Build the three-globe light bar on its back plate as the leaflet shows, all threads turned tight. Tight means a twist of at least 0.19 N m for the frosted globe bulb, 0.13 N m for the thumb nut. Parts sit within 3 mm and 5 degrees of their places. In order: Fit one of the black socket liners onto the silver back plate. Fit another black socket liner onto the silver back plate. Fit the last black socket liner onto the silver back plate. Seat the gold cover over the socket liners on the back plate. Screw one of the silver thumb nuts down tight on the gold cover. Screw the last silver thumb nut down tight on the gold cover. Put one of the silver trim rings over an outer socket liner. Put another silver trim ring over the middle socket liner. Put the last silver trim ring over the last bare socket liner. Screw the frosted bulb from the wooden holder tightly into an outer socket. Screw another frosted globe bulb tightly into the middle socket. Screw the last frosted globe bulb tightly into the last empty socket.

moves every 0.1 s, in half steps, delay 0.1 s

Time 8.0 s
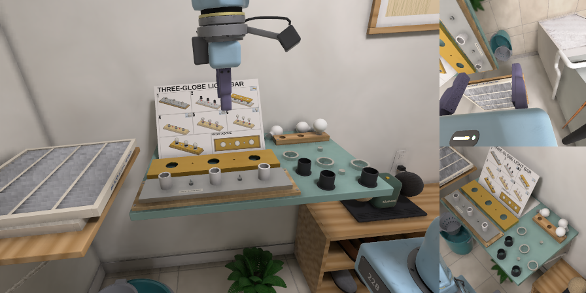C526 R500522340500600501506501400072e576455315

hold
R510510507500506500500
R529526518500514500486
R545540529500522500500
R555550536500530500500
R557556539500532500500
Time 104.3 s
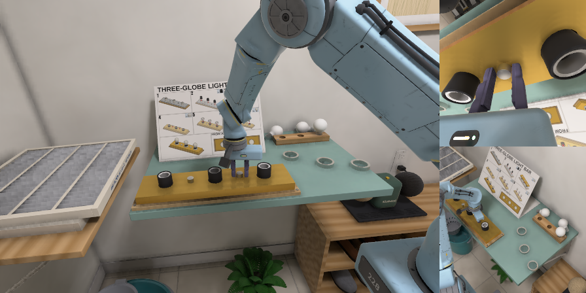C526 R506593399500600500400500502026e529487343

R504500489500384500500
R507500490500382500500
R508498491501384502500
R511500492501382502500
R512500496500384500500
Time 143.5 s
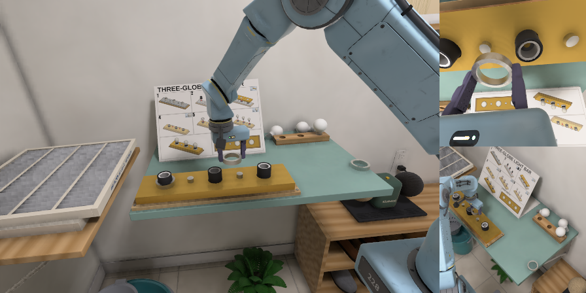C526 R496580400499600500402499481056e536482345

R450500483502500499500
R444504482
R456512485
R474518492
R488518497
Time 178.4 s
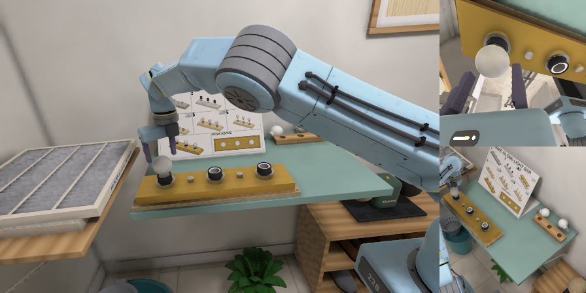C526 R461570401500600502581499559062e512507337

R557468562508446497500
R564488567509446496500
R565498566509446496500
R564500562508446494500
R563502560507446492500
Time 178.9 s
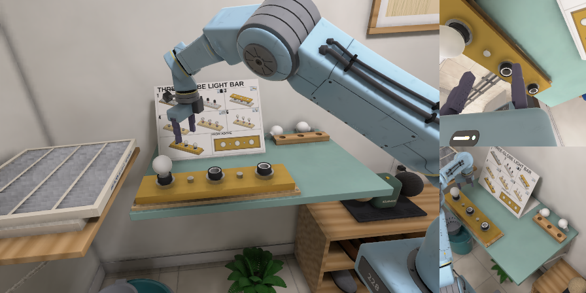C526 R476562417500599510541491591062e521497344

R562506558508446491500
R564508557508446491500
R564508554508448491500
R565510553508448491500
R566512550507446490500
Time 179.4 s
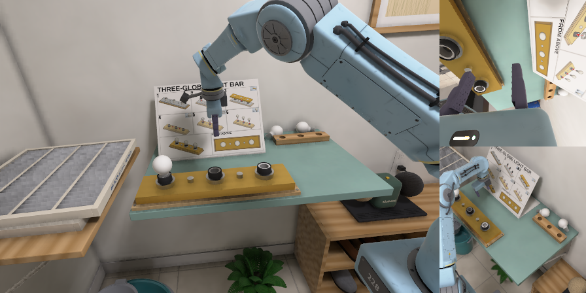C526 R494563433501598518490483598062e530492353

R566514550508446487500
R567514549508448487500
R568516546508448487500
R571518547508448487500
R571518544508448484500
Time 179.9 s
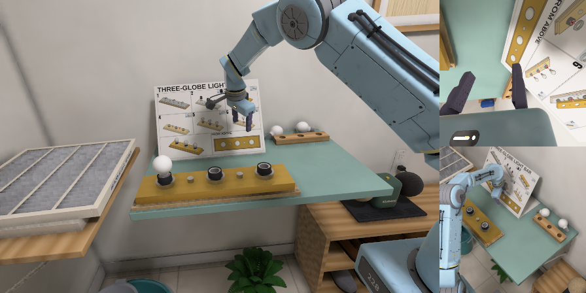C526 R513567446502597525441481579062e540489362

R574520544508448484500
R575522543507448482500
R578522544507450482500
R578524544508450481500
R580526542508450481500
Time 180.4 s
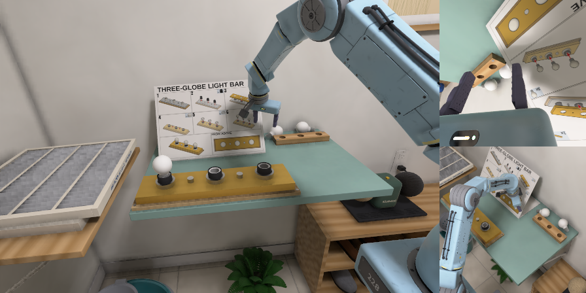C526 R534573458503595532409489539062e552487372

R581528544507450480500
R584530544507450480500
R585532543507450477500
R587532545507450477500
R587532545507450477500
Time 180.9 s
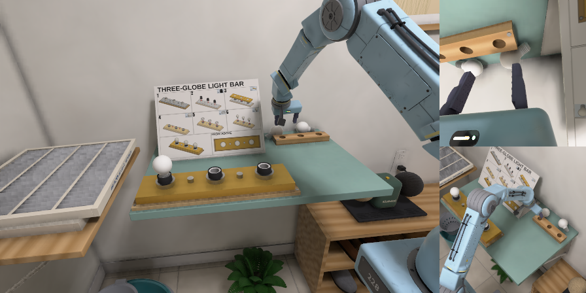C526 R557581470503591540401508491062e567489382

R591532547507452477500
R588532546506454475500
R577528542506460478500
R563522533505468484500
R535510519503484490500
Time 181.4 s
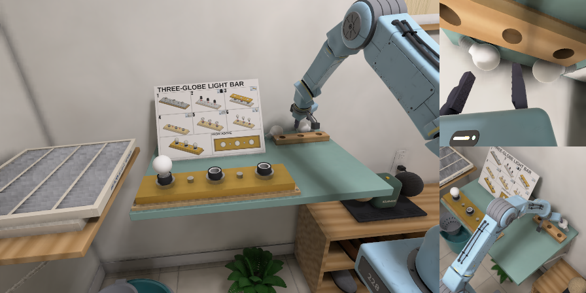C526 R580590482504588547418530451062e584496393

hold
hold
hold
R496510515501500502500
R493522530501498502500
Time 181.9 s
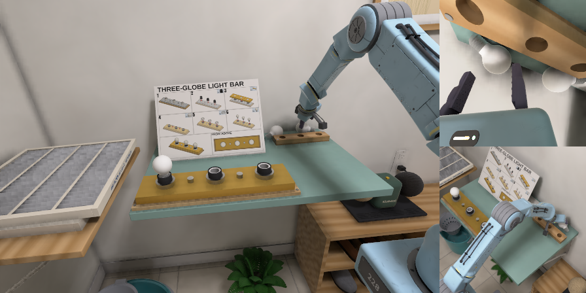C526 R585591485505588548423534445062e588497395

R497536535
R502540529
R502534519502500499500
R501524512
R499510506
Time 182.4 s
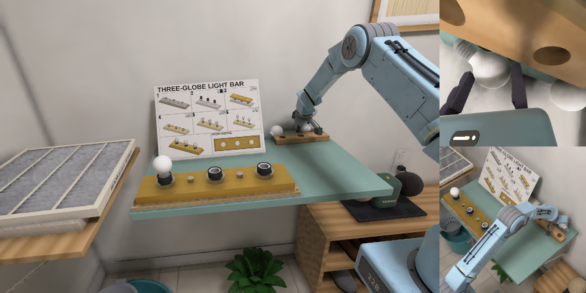C526 R584600492504587549424534445062e588508401

R502502503500500500460
R501500502500500500460
R501500502500500500460
R501500502500500500460
R503500500500500500490
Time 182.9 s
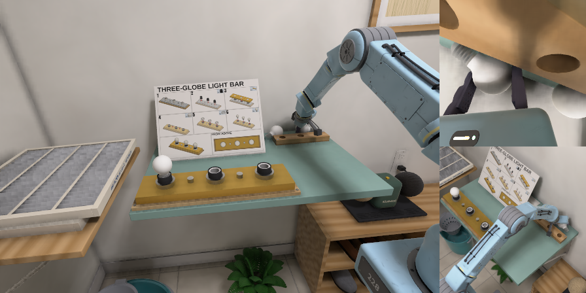C526 R584601493504587549424534445054e588509402

R502500499500500500490
R500500500500500500490
hold
hold
hold
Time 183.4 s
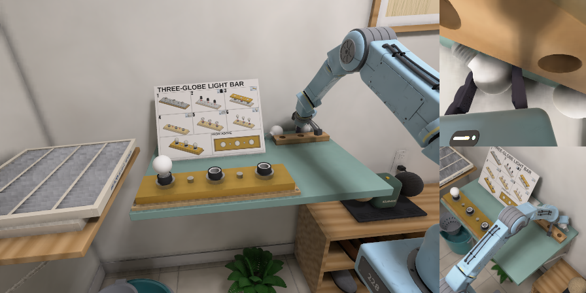C526 R585601493504587549424535445053e588509402

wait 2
R499472496
R496442488498498504500e518460481
R476430465493494510500e534444472
R452438443489490518500
R433452428487486522500
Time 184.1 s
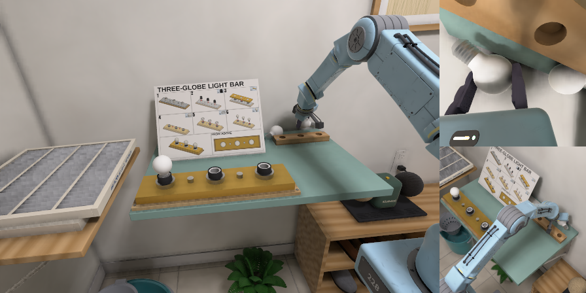C526 R582591490500588547424530443053e592502398

R428466422487484525500
R424474420487486525500
R423478418487486525500
R421480419487486525500
R424478420489486526500
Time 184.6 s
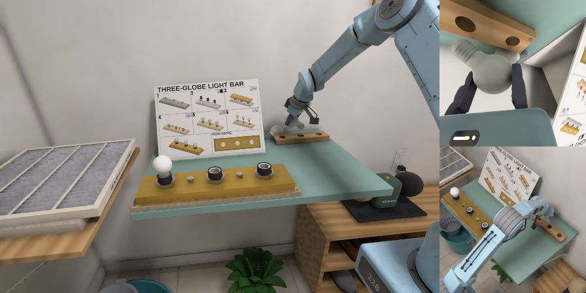C526 R561581467472590534429504430053e602488388

R423478418491486527500
R424480420491486527500
R425480421491486527500
R425480421491486527500
R425480421491486527500
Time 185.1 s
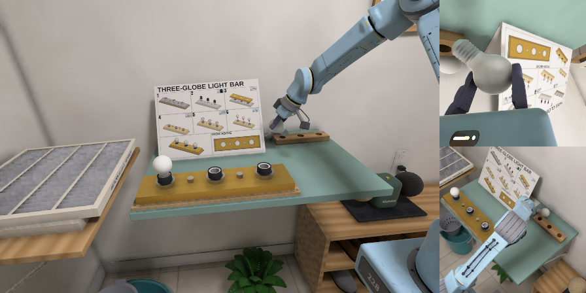C526 R540575445447582521440482422053e611485385

R425480421491486527500
R427480420492486529500
R428480422492488529500
R428480422492488529500
R425480421493488528500
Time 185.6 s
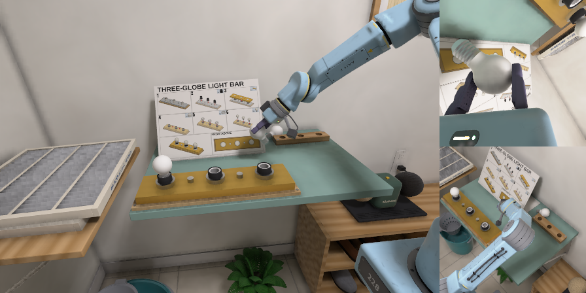C526 R522570426428569509455464418053e617490388

R429480423495488529500
R429480423495490529500
R429480423495490529500
R428482422495490529500
R429486423495490529500
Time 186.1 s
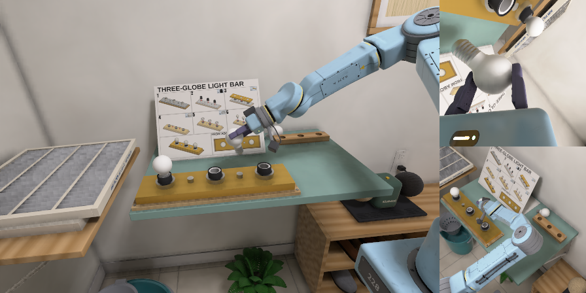C526 R501564405412547498476450417053e619505398

R432494426496492528500
R445510441497494525500
R463522458496494518500
R481518479497498510500
R495506494500500503500
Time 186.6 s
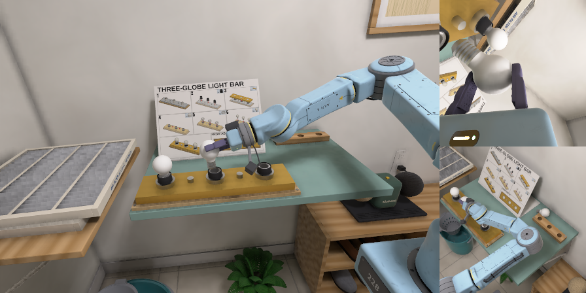C526 R484565387403524489495443418053e610533410

hold
hold
R511502512
R520502523
R521506524502500499500
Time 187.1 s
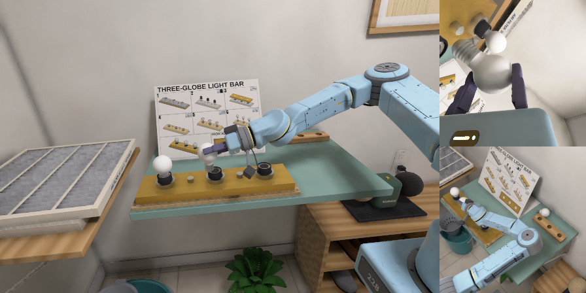C526 R486565388403523489496444418053e613533410

R516512518
R507514510
R502512503
R500508500
hold
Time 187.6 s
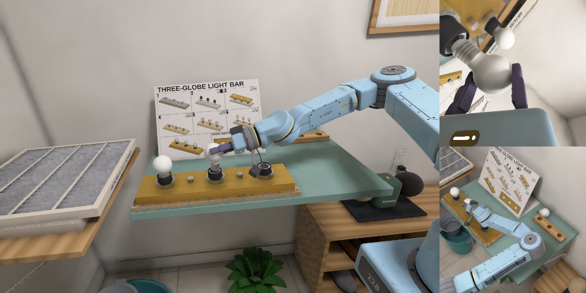C526 R489568392403524489495444417053e615535410

hold
hold
R500502500
R500508500
R500512500
R500512500
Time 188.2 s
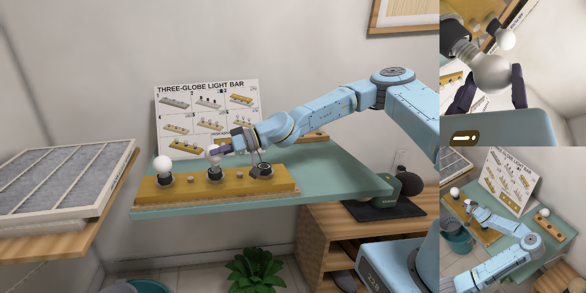C526 R489569392403524490495445417053e615536410

R502514499
R503514498
R503512498
R503512498
hold
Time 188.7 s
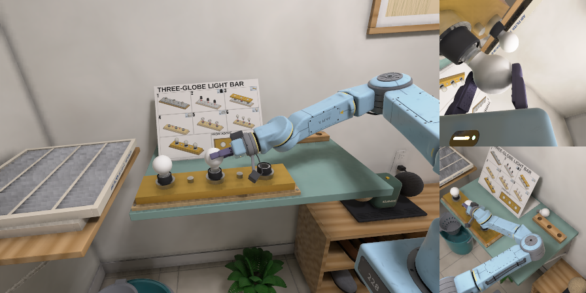C526 R488572392403523490496445417053e615540411

R502506499
R502500499500500500500
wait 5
R502500499499500498516
hold
hold
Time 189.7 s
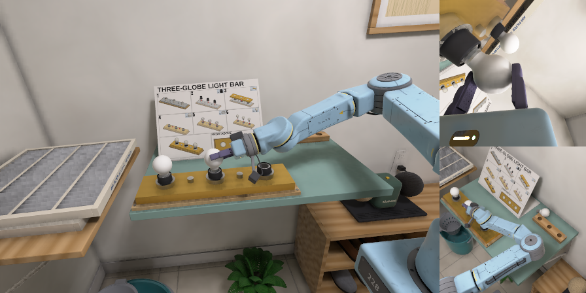C526 R488572392403524489495445417057e615540411

hold
R500500497
R501498492
R500498490500500493500
R495502494503500478500
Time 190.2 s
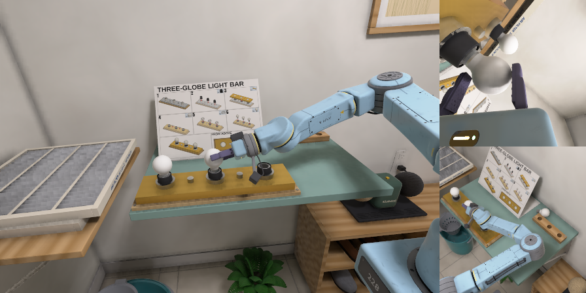C526 R489572391404525489495444417069e615539410

R493504498505498466500
R494504499505500461500
R496506501504500459500
R494506499505500461500
R494506499505500461500
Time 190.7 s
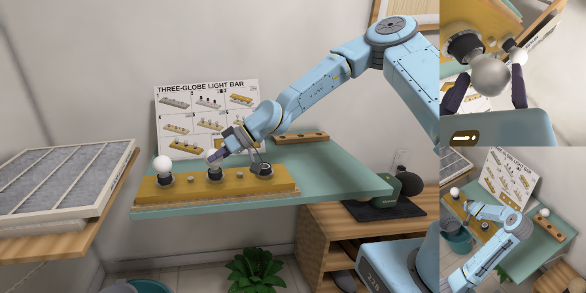C526 R487574390417555490478452415069e600506401

R497506500505500461500
R500506497519486465500
R512512496543456475500
R519518495559430478500
R524520499561418478500
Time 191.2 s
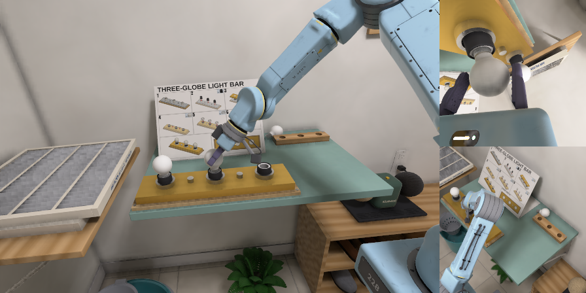C526 R489577389442581493494487401069e577481379

R525518503557414479500
R527514509553412480500
R525512513547410479500
R522508519541408479500
R521504524539404478500
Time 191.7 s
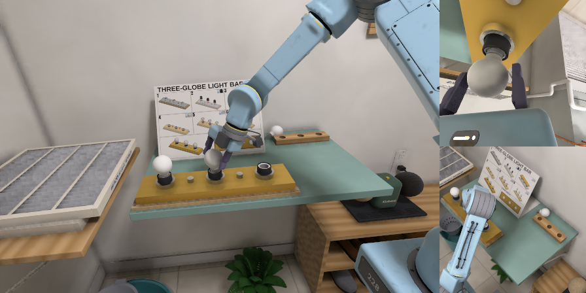C526 R495580391463593496566523428069e574480376

R516500528533404477500
R511498527526404478500
R505498526520406477500e496532531
R502496526516408478500e501548544
R497494525511410479500e502562556
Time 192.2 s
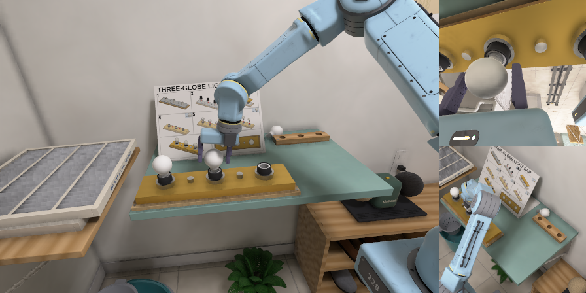C526 R498580399487599499598513515069e572486382

R491494522509416478494e494564552
R490496510505448486500e489540528
R490500497502482496460
R494500495500498500460
R499500498500500500460
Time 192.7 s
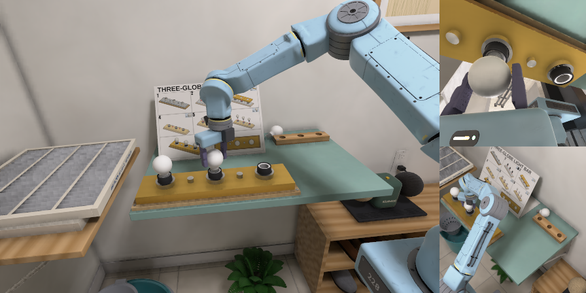C526 R496579401500600501580500561055e571498391

R501500502500502500490
R503500500500510500490
R508502494500546500490e486464465
R511502484499584498500e466430428
R510500480502602499500e462436426
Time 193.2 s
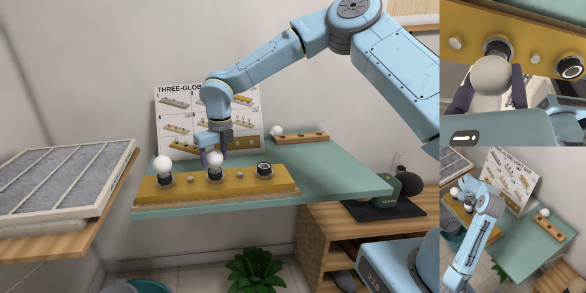C526 R497579399500600500595500532054e567490384

R507500480502606499500e473458448
R503500480500604497500
R500500480500604497500
R495500481500604497500
R492500483500606497500
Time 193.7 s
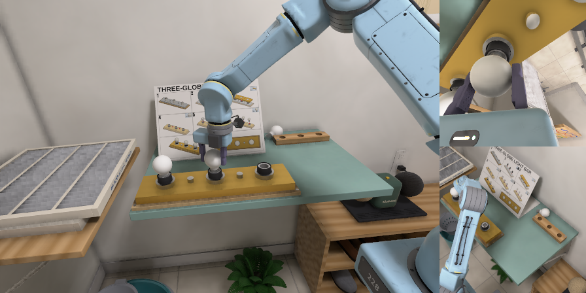C526 R496579394499600500586501449054e562484374

R489500486500610497500
R487500490499610498500
R484500492499612498500e472500476
R483500498499614498500
R481500502499616498500
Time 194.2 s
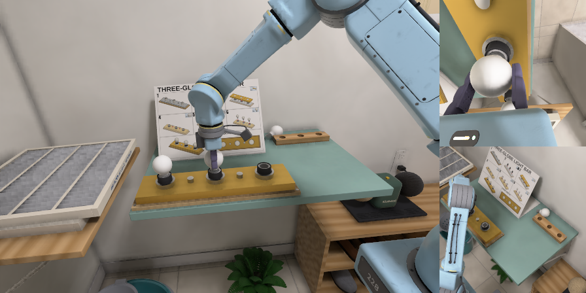C526 R490580391500600501503501400054e553482366

R485500506499614498500
R486500511497616500500
R488500514497618500500
R490500517497616500500
R495500519497616500500
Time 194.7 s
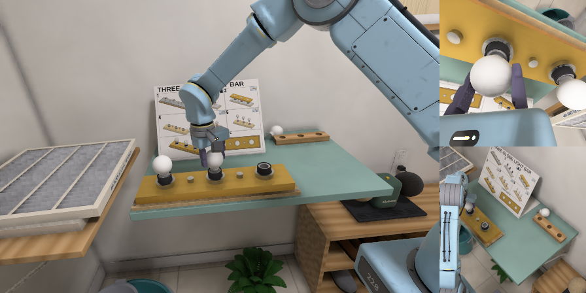C526 R484580395500600500410500457054e542484358

R500500520498614501500e482508489
R504500522498614501500e484506489
R509500521498616501500e484504485
R512500519500614500500e484502482
R515500516500612500500
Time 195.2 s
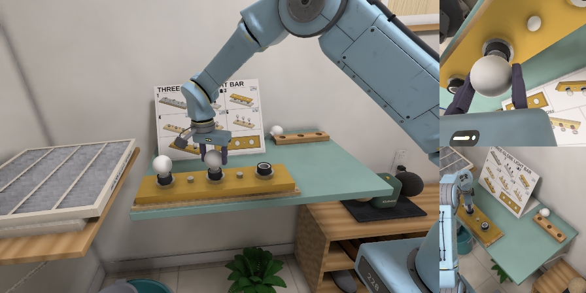C526 R485580401500600500413500549054e538486356

R520500513500614500500
R522500509500614500500
R524500505500614500500
R524500502500614500500
R525500496500614500500
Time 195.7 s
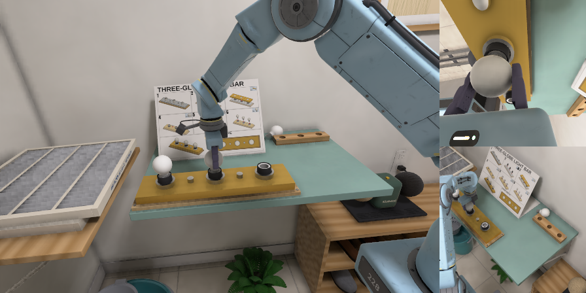C526 R491580404499600500500500600054e534486349

R521500491500612500500e485498466
R520500487499612498500
R516500488499594498500
R508498494500554500500
hold
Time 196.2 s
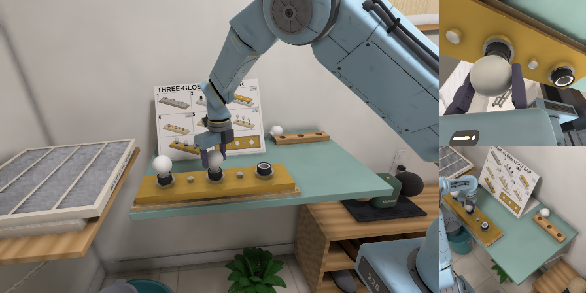C526 R496580401500600500582500558054e528486339

hold
R501498504500502500510
R501498504500502500509
hold
hold
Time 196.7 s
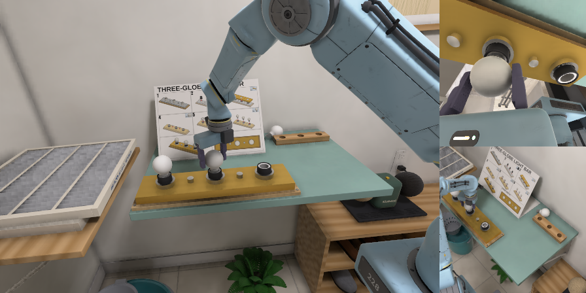C526 R496580401500600500583500556063e528486339

R498500501501496502500
R494500509501460502500
R488500517500414500500
R479500519500390500500
R472500513500384500500
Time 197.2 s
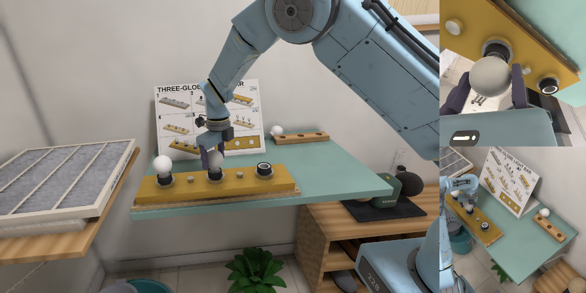C526 R494580404500600501541500591063e531486345

R471500505500384500500e520502540
R470500497500384500500
R471500492500384500500
R474500485500384500500
R479500479500384500500
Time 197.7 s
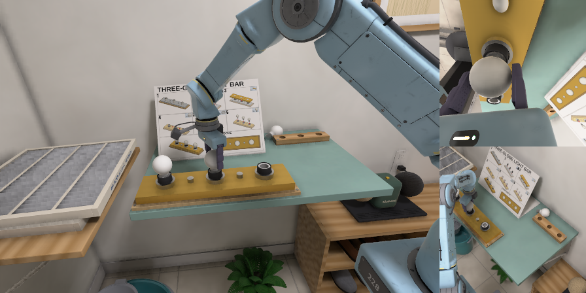C526 R486580403500600500436500577063e535487354

R483500475500384500500
R488500471500384500500
R495500471498386501500e526492521
R504500469498384501500e529490521
R511502472500384500500e528488517
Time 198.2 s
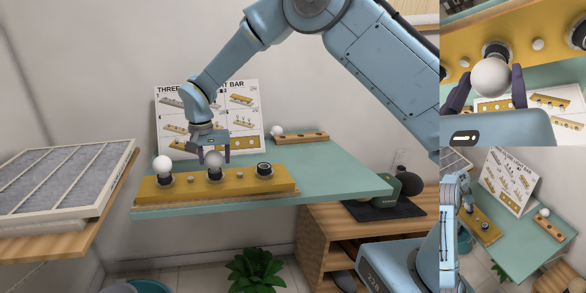C526 R483580396500600499401500488063e540485357

R514500472500384500500e528488517
R520500477500384500500e532488519
R525500483500386500500e536490521
R529500488500384500500
R529500495500386500500
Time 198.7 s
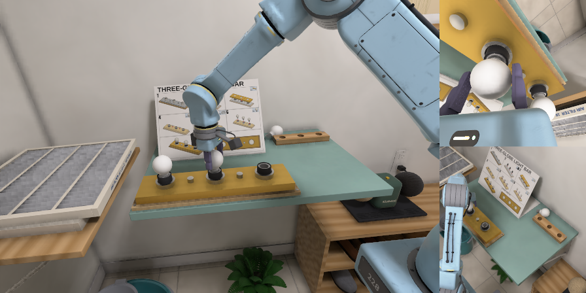C526 R489580390501600500477500403063e550482364

R528500501498388501500
R528500507498392501500
R527500512500394500500
R523500517500394500500
R519500521500398500500e532514536
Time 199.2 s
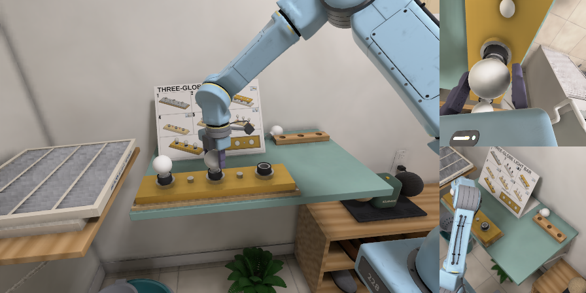C526 R496580392501600500573500432063e559482371

R513502523498400501500
R508502524498402501500e527522542
R502500526500404500500e527528545
R499500526500402500500e533548560
R494502525500400500500e538568574
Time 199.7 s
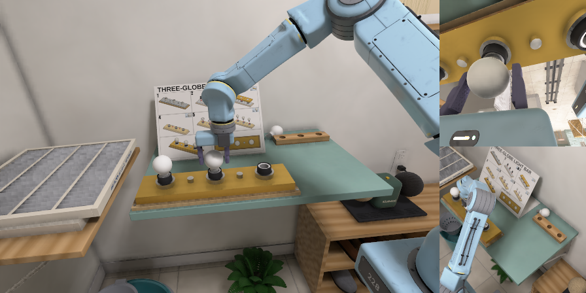C526 R498580399500600501598500519063e568490384

R492500519500422500500e528562559
R490500507500464500500
R493500498500492500460
R499500498500500500460
R501500502500502500460
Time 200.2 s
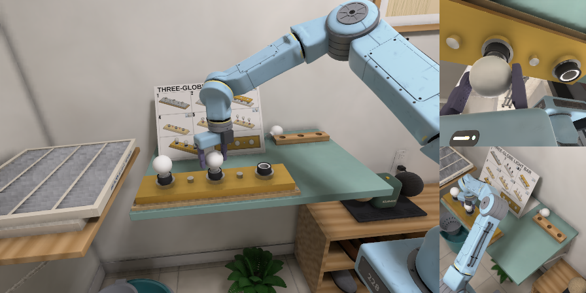C526 R496580401500600501585499553057e571498391

R503500500500502500460
R504500502500500500490
R504500502500500500490
R506500498500524500490e494482485
R510502487499566498500e478450454
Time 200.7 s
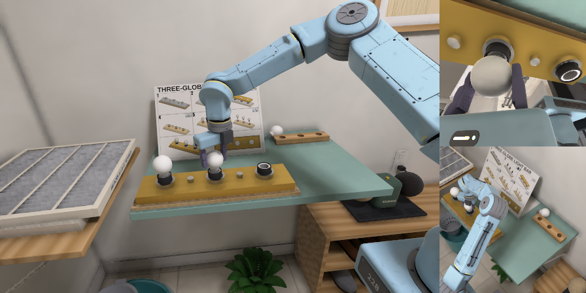C526 R496580401500600501586500551054e571498391

R510502480499594498500e462430426
R507502477500604500500e457436420
R503500478502606499500e466458438
R499500478500606497500
R495500481500606497500
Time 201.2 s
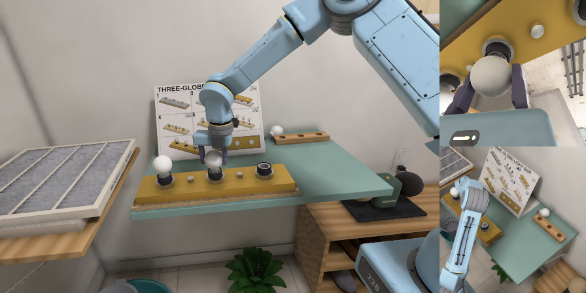C526 R496580394500600500591500458054e561484374

R491500482500608497500
R488500484500608497500
R486500488499612498500
R482500493499614498500
R480500497499618498500
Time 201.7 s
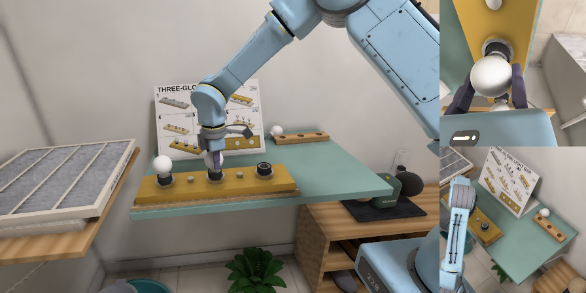C526 R491580391500600500512500401054e552482365

R481500502499620498500e467506477
R480500507499622498500
R482500513499624498500
R486500518499624498500
R490500520497622500500
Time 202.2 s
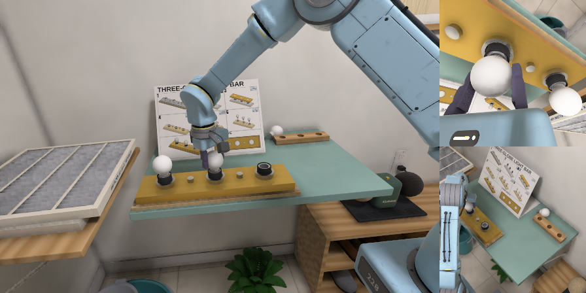C526 R485581394500600500423500436054e544483360

R495500524497624500500
R501500524500620500500
R505500524500622500500e481506485
R511500522500622500500
R517500520500620500500
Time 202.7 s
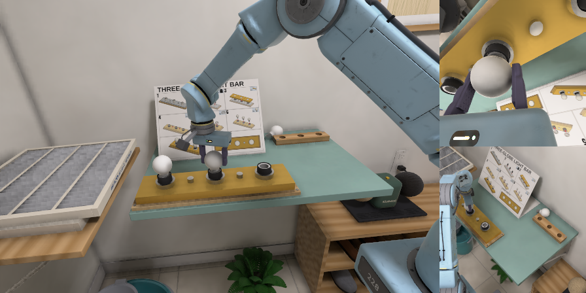C526 R484581401499600500409500542054e537486355

R520500517500620500500
R524500512499620498500
R526500508499622498500
R526500501499620498500
R526500495499618498500e486498468
